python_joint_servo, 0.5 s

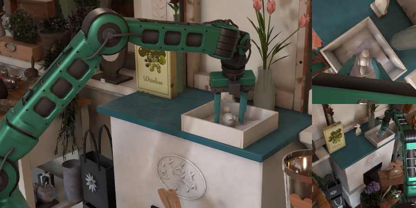R joints 32 38 0 69 -38 65 -42, 929 -329 34, 18 19 -97, 72 -70 0, 64. Camera -346 -1191 632, 69 64 -33, 67 -74 -3
arm.servo_j([0.551, 0.658, -0.003, 1.200, -0.661, 1.132, -0.732])
arm.gripper.move(0.064)

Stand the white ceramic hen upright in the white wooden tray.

arm.servo_j([0.609, 0.642, 0.096, 1.115, -0.680, 1.243, -0.674])
arm.gripper.move(0.073)
